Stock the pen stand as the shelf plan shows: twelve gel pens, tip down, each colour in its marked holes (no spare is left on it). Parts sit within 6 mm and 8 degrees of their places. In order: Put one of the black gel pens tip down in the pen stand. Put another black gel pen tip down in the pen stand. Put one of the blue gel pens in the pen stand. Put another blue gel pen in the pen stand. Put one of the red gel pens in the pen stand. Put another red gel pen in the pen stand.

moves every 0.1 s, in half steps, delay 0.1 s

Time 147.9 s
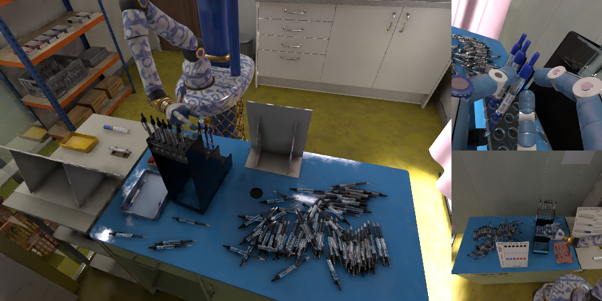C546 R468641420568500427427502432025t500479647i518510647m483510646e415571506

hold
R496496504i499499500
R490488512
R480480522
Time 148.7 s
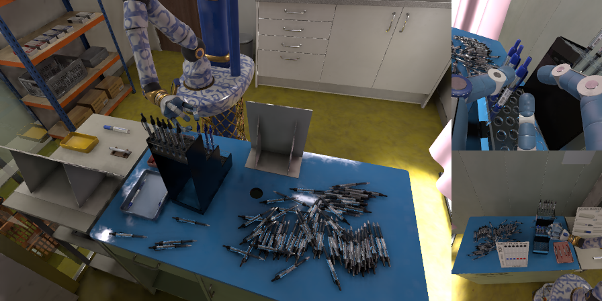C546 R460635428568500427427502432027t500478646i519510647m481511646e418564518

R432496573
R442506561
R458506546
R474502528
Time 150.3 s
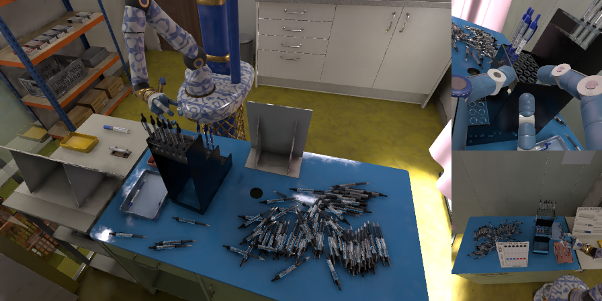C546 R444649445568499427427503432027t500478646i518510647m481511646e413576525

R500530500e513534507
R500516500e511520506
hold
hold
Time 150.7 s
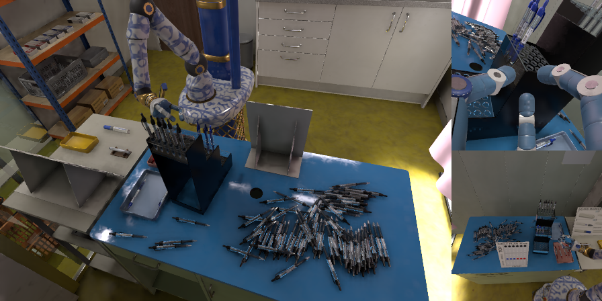C546 R444653445568499427427502432027t500478646i518510647m481511646e415581526

hold
R500500500
R500500500500500503500
R492508500498496516500
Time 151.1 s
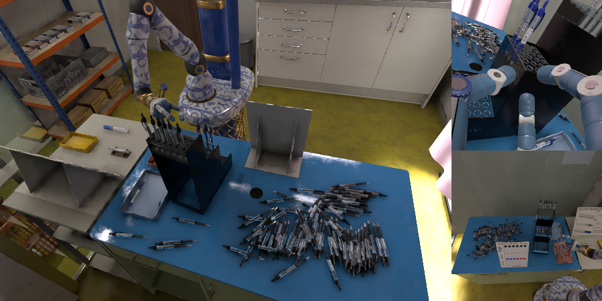C546 R444653445568500427427502432027t500478646i518510647m481511646e415581526

R484518501495492532500
R482532498487484551500
R482542495481476567500
R482546492480472574500
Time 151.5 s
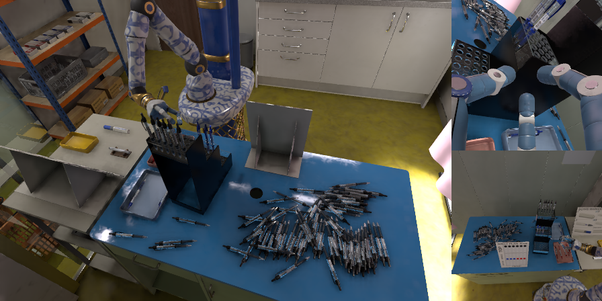C546 R441660445573518434439471426027t500478646i518510647m481511646e416580526

R483546494478468576500
R486546497478464573500
R486548500480462572500
R487548501478458570500
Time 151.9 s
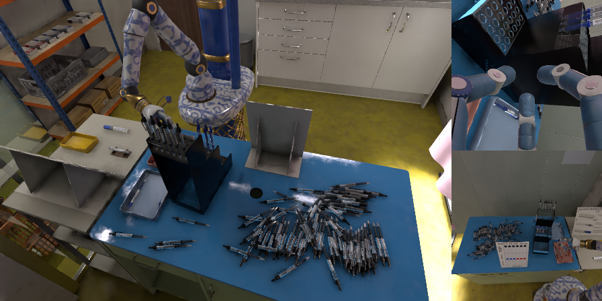C546 R438672445571547447485437424027t500478646i518510647m481511646e419579524

R487548504480456569500
R488548508483454569500
R491546511484452568500
R495542515488452563500
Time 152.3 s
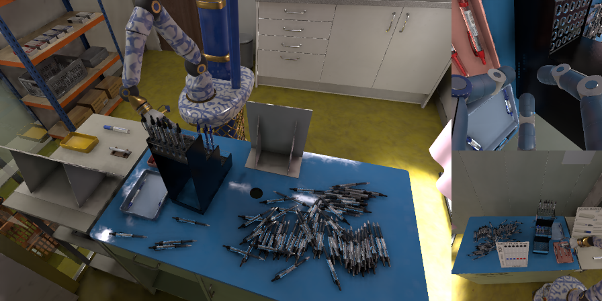C546 R435683447557572461544433440027t500478646i518510647m481511646e424578522

R494538520493452562500
R495532524498452559500
R499528528506456555500
R503522533513464551500
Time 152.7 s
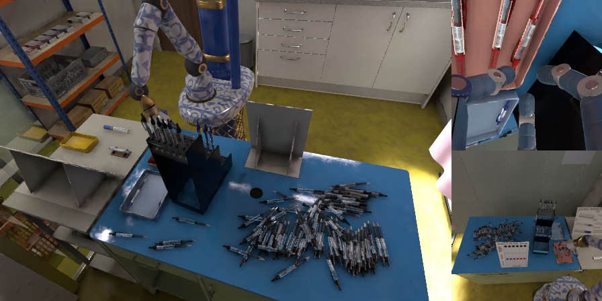C546 R433691452533591475585460466027t500478646i518510647m481511646e432576522

R505516537519474546500
R507508543523486539500
R507504545526496530500
R506504544523504525500
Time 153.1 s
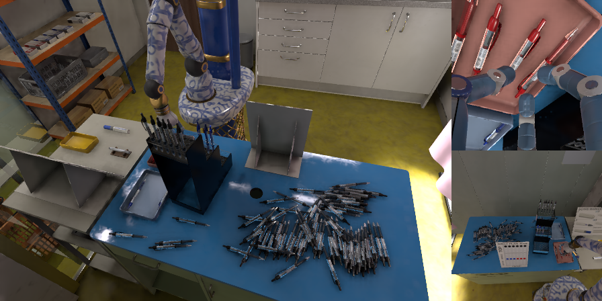C546 R433694461508599492596490475027t500478646i518510647m481511646e441573522

R505506537517508517500
R504504524511506509500
hold
hold
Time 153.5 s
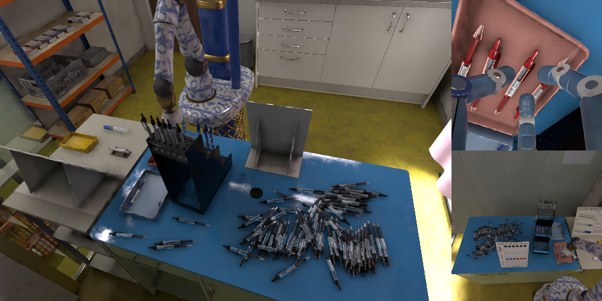C546 R434695466500600499596500472027t500478646i518510647m481511646e444573523

R501500501
hold
R501500501
R504502502
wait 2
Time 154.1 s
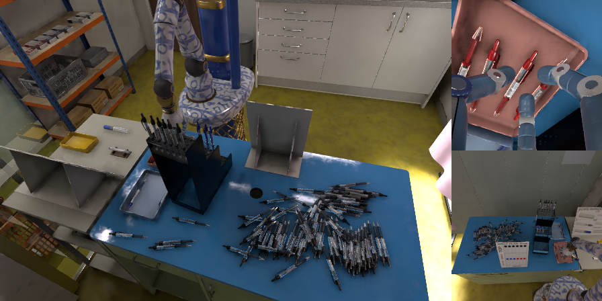C546 R434695467500600500596500471027t500478646i518510647m481511646e444573523

hold
R502510490
R503524480500498500500
R505532476
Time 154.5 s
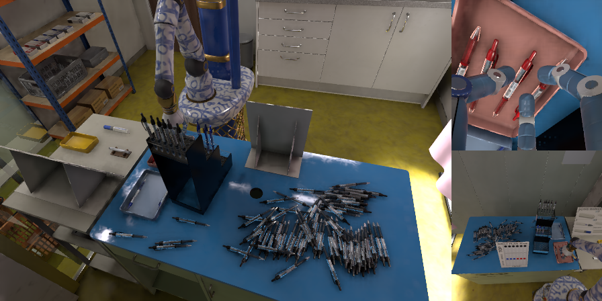C546 R435696465500600500596500471027t500478646i518510647m481511646e443574519

R505534482
R503534489
R502534496
R499526499
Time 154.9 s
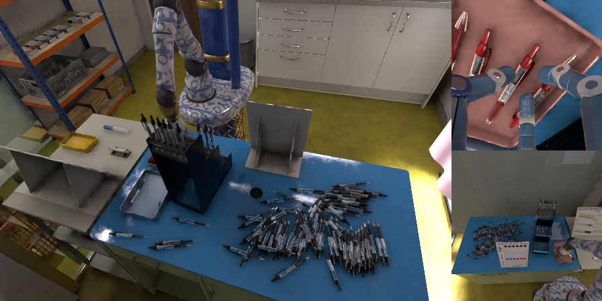C546 R435704462500600500596500472027t500478646i518510647m481511646e441577512

R499516501
R500510500t500502500i498499500m502499500
R500510500t500504500i497498500m504498500
hold
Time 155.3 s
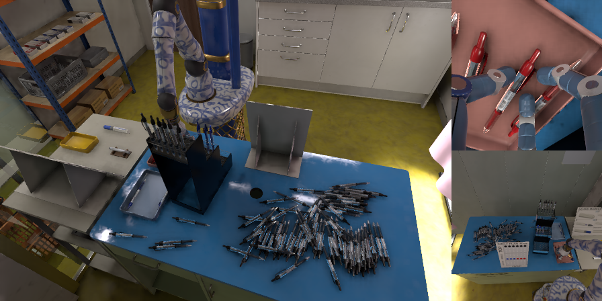C546 R435706462500600500596500472026t500479646i517510646m482511646e441578511

Rt500504501i497498501m503498501
Rt500504501i497499501m503497501
Ri497498501m503497501
Rt500501500i496498500m504497500
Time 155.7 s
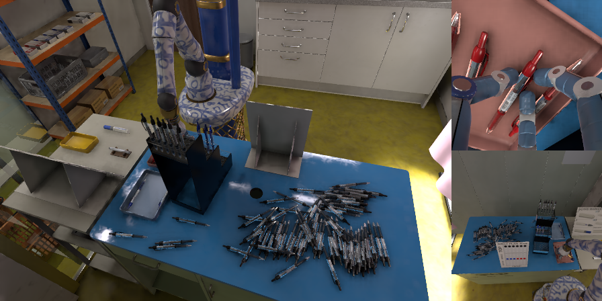C546 R435706462500600500596500472018t500483647i514508646m486509647e441578511

Rt500499500i496497500m505497500
Ri496497500m505497500
Ri496497500m505497500
Ri495498500m505497500
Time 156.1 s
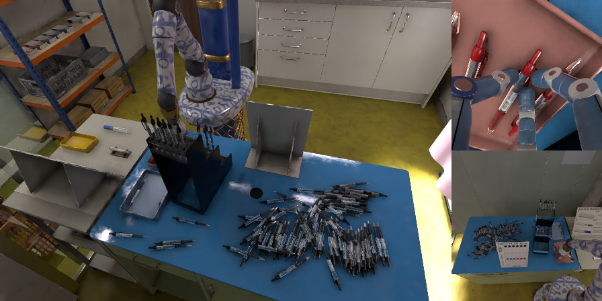C546 R436706462500600500596500472013t500482647i511506647m489506647e441578511

R499512501i495498500m505497500
Ri495497500m505497500
Ri495497499m505497499
Rt500503499i497498498m503498498
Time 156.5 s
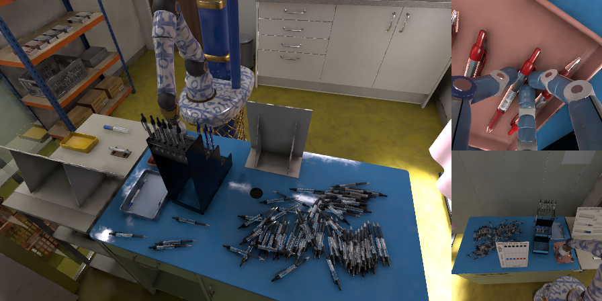C546 R436705462500600499596500472009t500480647i508505647m493504648e441578511

Rt500507497i494496496m507496495
R497510503t500508497i493495495m508495495
R499500501i493495496
R499484501
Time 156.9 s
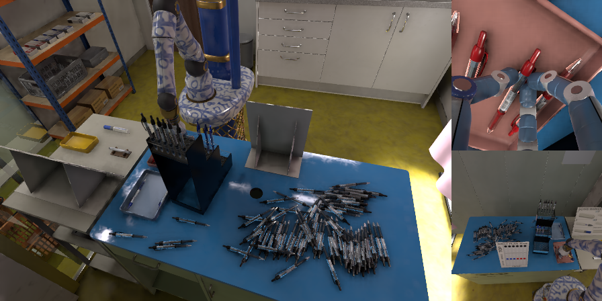C546 R435706462500600500596500472007t500482647i507505646m494505646e441578511

R500456500
R501438501
R501456501
R500484500
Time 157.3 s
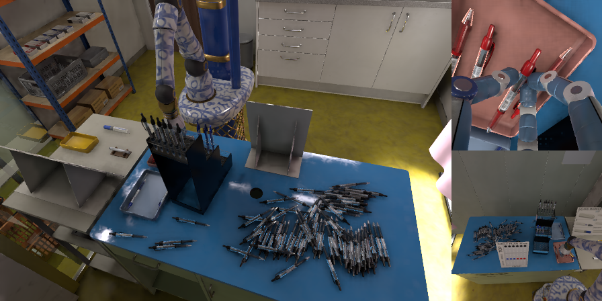C546 R435696462500600500596500472007t500482647i507506647m494505647e443574519

hold
hold
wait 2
R499500499
hold
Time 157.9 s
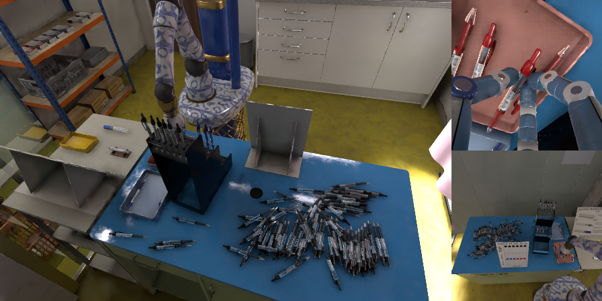C546 R435696462500600500596500472007t500482647i507506647m494505647e443574519

R499500499
hold
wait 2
R502472496497502497500
R503440489493506493500
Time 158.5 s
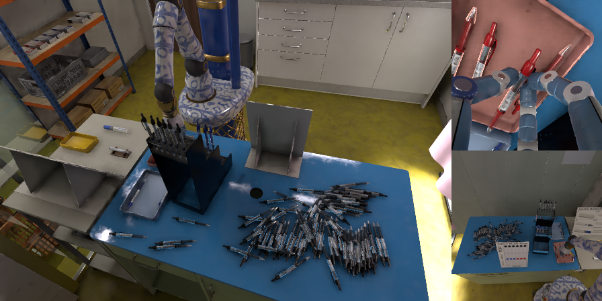C546 R435695462500600500596500472007t500482647i507506647m494505647e443574520

R506412480488516484500
R506398472482526475500
R504396472481532466500
R501400475483536459500
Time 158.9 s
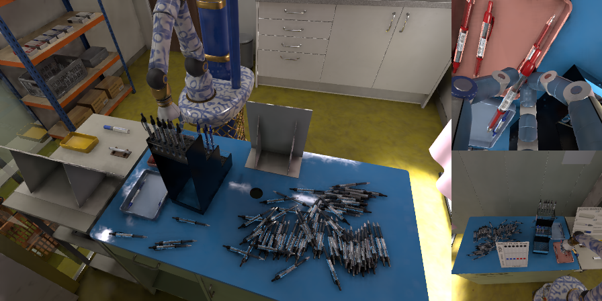C546 R437676456512599488590484459007t500482647i507506647m494505647e447570532

R498406477488538453500
R498410480493540449500
R496414482497540445500
R498416483501542443500
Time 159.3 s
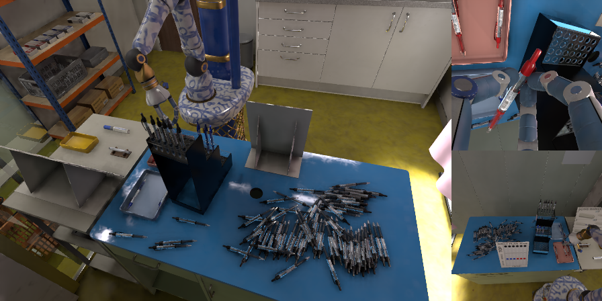C546 R437656451539589474564454438007t500482647i507506647m494505647e447570536

R499418482506544442500
R503422483509544439500
R505428482513544435500
R509434480514544434500
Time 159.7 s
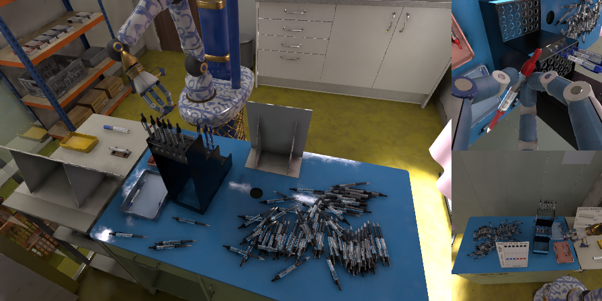C546 R438638447561569461518440422007t500482647i507506647m494505647e444570536

R513444479517544434500
R520452478519542433500
R525462474517540431500
R531472468516538430500
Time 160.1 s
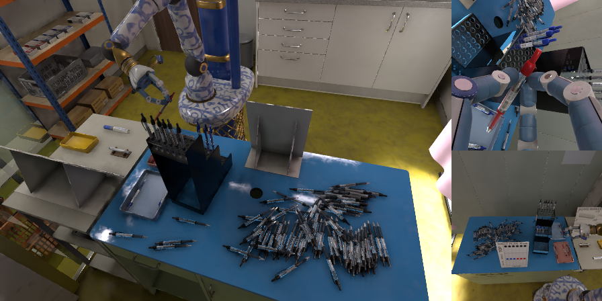C546 R442626442573543447466456417007t500482647i507506647m494505647e444570536

R541482461514536431500
R551494452514532434500
R562510444510526444500
R564526439507520455500
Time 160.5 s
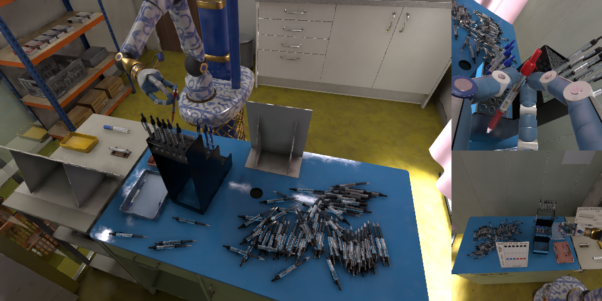C546 R452621432572514432433490427007t500482647i507506647m494505647e444570534

R552534450505512473500
R536532466502506487500
R520520484
R506508494501502499500
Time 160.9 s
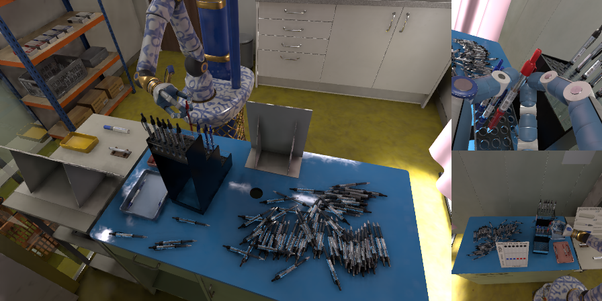C546 R462627423568503427427503432007t500482647i507506647m494505647e442572527

hold
hold
R507508496501500501500
R512516492
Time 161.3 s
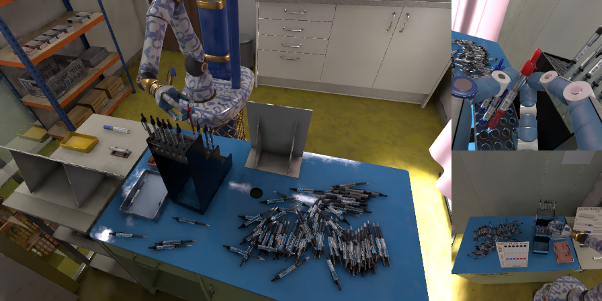C546 R462628423568504426426504432007t500482647i507506647m494505647e442572527

R510518493501500501500
R503516497
R500516500
R500518500
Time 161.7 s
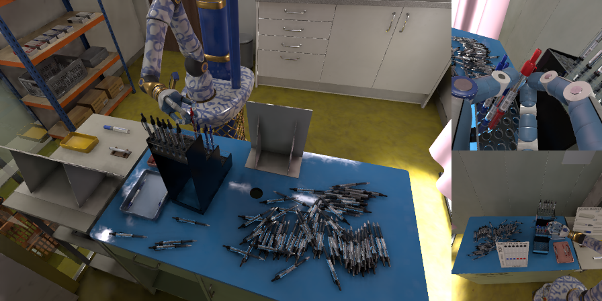C546 R464631422568505427426504432007t500482647i507506647m494505647e441573525

R499522499
R500526500
R499530501
R499532501501500501500
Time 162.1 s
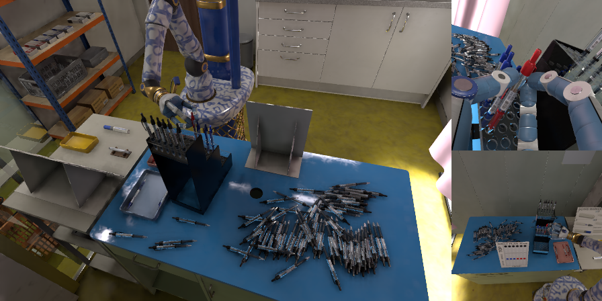C546 R464636421568505427426504432007t500482647i507506647m494505647e438574521

R499528499
R500522500
R500514500
R500508500
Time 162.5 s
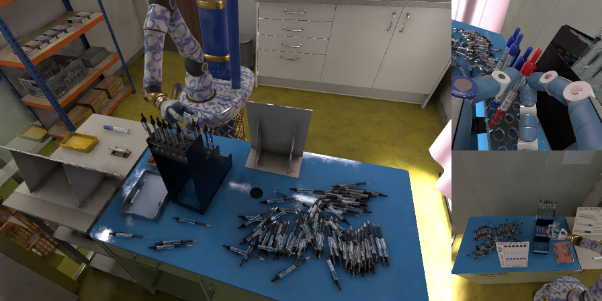C546 R463642422568506427426504432007t500482647i507506647m494505647e436576518

R500504500
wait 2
Rm506494496
Rt500504498i498497497m502497497
Rt500499499i506502499m493502499
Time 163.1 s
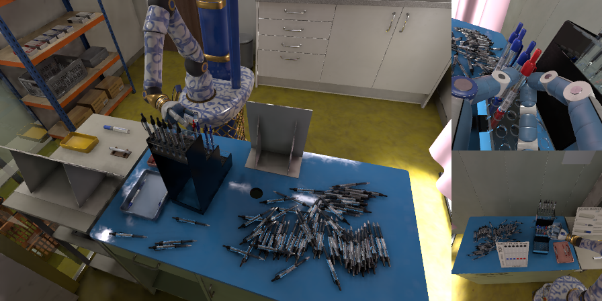C546 R463643422568506427426504432007t500482647i507506647m494505647e436576518

Rt500497500i511505500m488505500
Rt500496500i511505500m487505500
Ri510504501m490504501
Ri504502500m496502500
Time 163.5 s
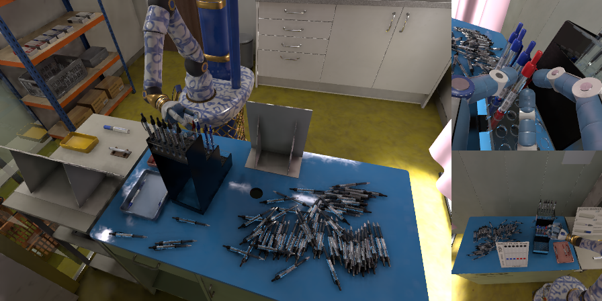C546 R463643422568506427426504432023t500479646i516510646m484510646e436576518

hold
R499498501
R493492507
R486488514
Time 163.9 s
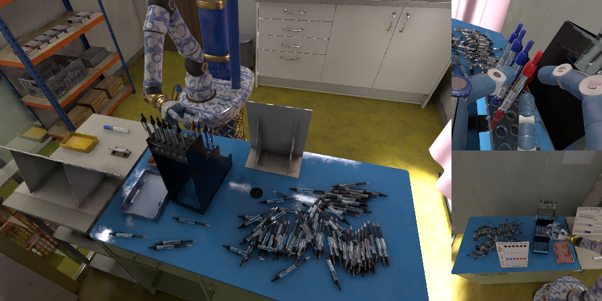C546 R463642422568506427426504432028t500478646i519511646m481511646e436576518

R477496514500494511500
R467506509499488525500
R456514509496482542500
R452516513492476555500t500499500i501500500m499501500
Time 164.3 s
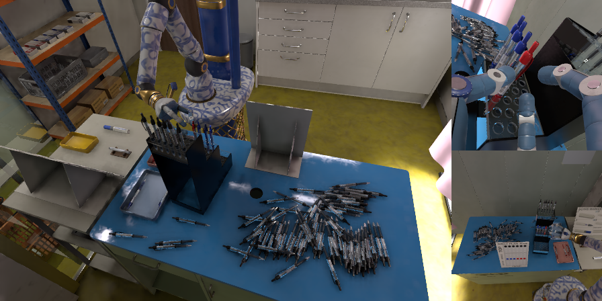C546 R456643425571517432432490427028t500478646i519511646m481511646e436575521

R451516519490470562500
R456516523488466563500
R458516526486464563500
R457516530483460563500
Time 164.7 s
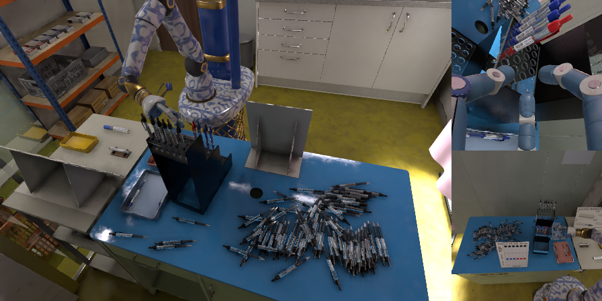C546 R446648430572544446464458417030t500477646i520511646m481512646e436574522

R458518534481458562500
R458520537483456563500
R461522543486456560500
R463524546487456559500
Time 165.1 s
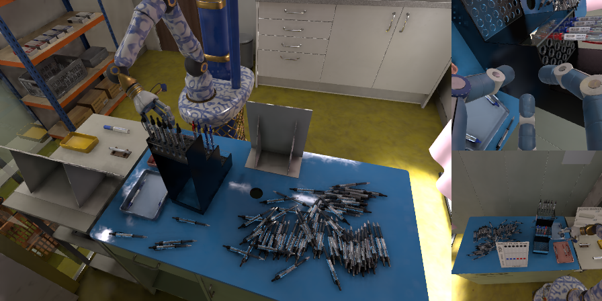C546 R437653439561568460514441420030t500477646i520511646m481512646e438573525

R465530547489456558500
R468534550493456556500
R470538550499456554500
R475544549501456554500
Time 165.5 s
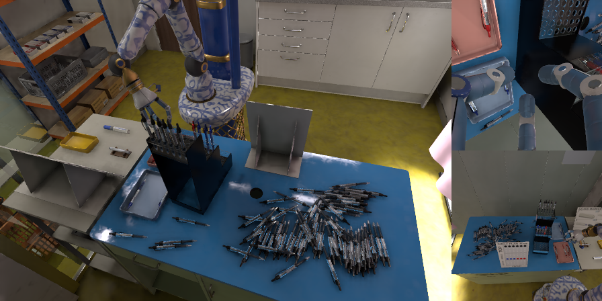C546 R428661449541587472560451437030t500477646i520511646m480512646e442571530

R480550546506456550500
R486556546512456547500
R486570546516458543500
R489582544517462539500
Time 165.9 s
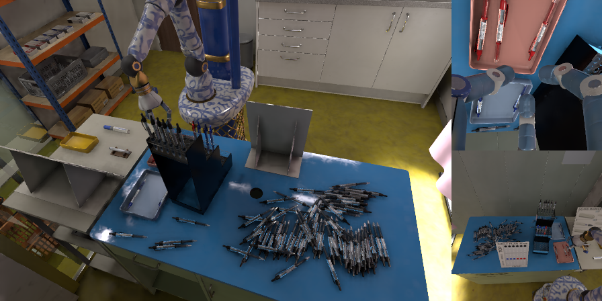C546 R423673460516598487589480460030t500477646i520511646m480512646e445571532

R496590537518468530500
R502590528516474520500
R504574518511484512500
R503554511506494506500
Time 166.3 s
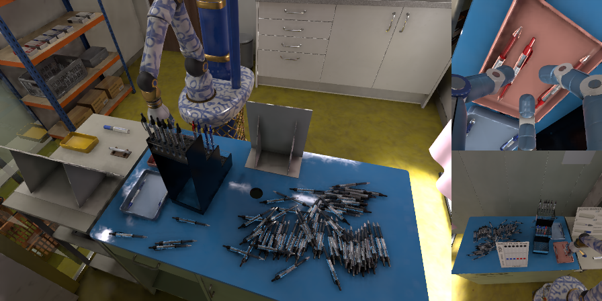C546 R422691466502600499597498477030t500477646i520511646m480512646e442573524

R503528506503498503500
R501510501
hold
hold
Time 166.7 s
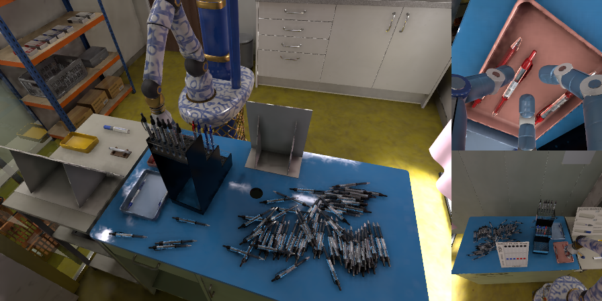C546 R422695467500600500598500478030t500477646i520511646m480512646e441574521

R503512489
R506524480
R508532476
R506534480499498501500
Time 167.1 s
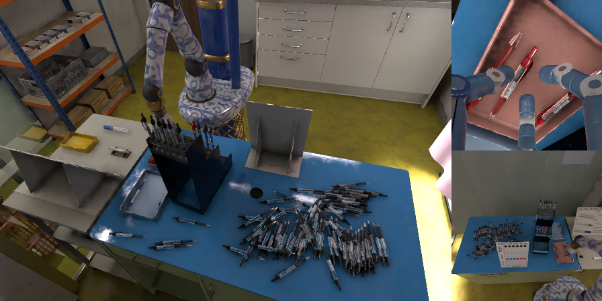C546 R423699464500600500598500478030t500477646i520511646m480512646e440576516

R503534489
R502532496
R500524500
R500518500
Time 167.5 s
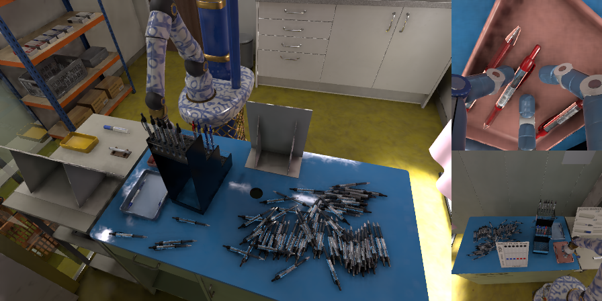C546 R424706462500600500598500479029t500477646i520511646m481512646e438578511

R500510500i500500501
Rt500502500i498499500m502498500
Rt500505498i494497498m506496497
R500508500
R500498500t500504499m505497498
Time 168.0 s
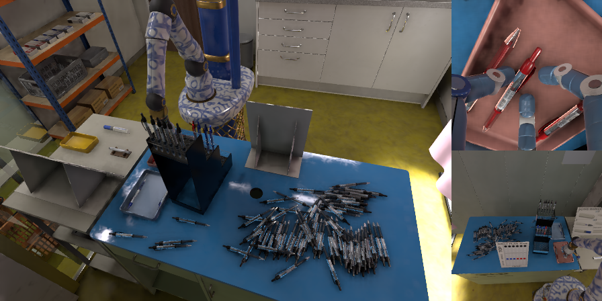C546 R424706462500600500598500479023t500479645i517510645m484510645e438579510

R503480500
R501452501t500501500i499499500
R501436501t500502500i498499500m501499500
R500456500m501499500
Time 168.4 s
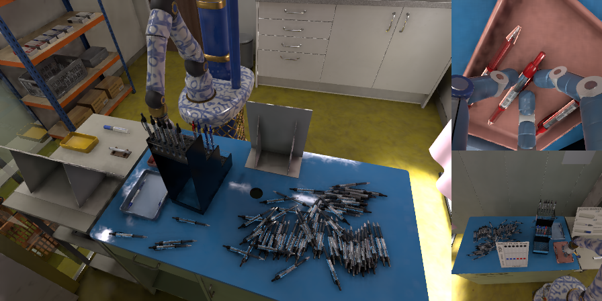C546 R424700462500600499598500479017t500482645i514508644m487508644e440575517

Ri499499500m501499500
R499498499t500500502i502500503m499501503
Rt500501502i501500503m499501503
Ri500500502m500500502
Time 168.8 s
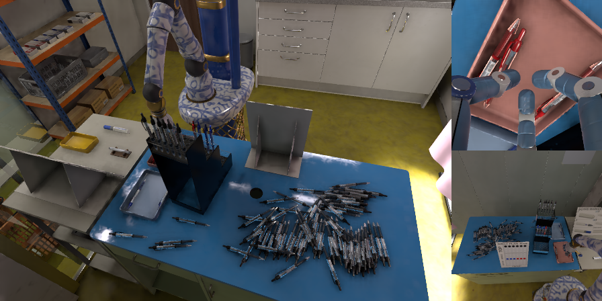C546 R424696462500600500598500479016t500483646i514508645m487508645e441575518

Rt500504501i497498501m503498501
Rt500505500i496498500m504498500
Rt500505500i496498500m504498500
Rt500506500i495497500m505497500
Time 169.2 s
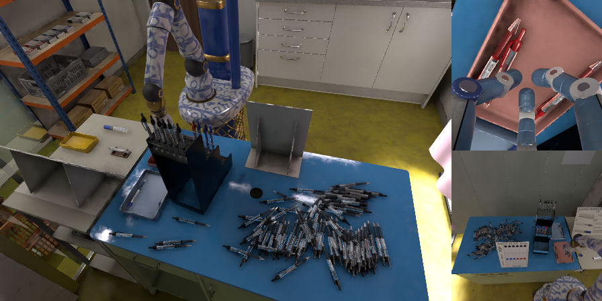C546 R424696462500600500598500479010t500488647i512506647m489506647e441575518

Rt500505500i495497500
Rt500505500i495497500m504497500
R500496500t500496500i502501500m498501500
R499474501t500490499i507504499m493504499
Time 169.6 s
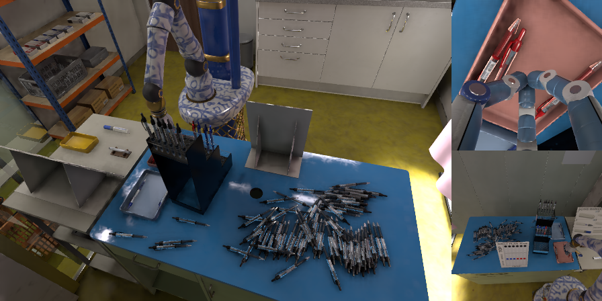C546 R424696462500600500598500479001t500492647i507504648m492504647e441575518

R496450504t500486499i512507499m488507499
R485430517500498500500t500483500i516509500m484509500
R477434528501494499500t500482500i517510500m483510500
R477490525501494499500t500486500i513508500m487508500
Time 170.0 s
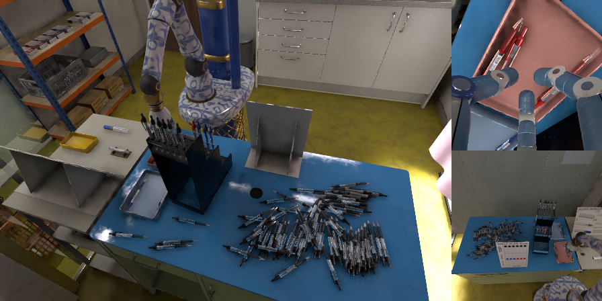C546 R422684464500600499598500480030t500476647i520511647m480511646e444572528

R483552517m492505500
R490568507501498501500
R496550504
R500526503
